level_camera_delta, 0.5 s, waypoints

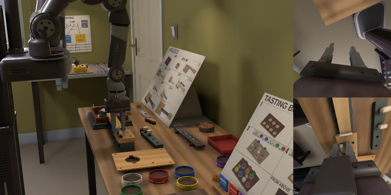R -125 473 1412, 0 100 0, 97 0 26, 26. L -460 412 1945, 0 100 0, -28 0 -96, 50. Base. Camera 549, -1 24 97, 100 3 0

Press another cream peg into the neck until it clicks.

R537460520501554500500 L499500500 B500500500
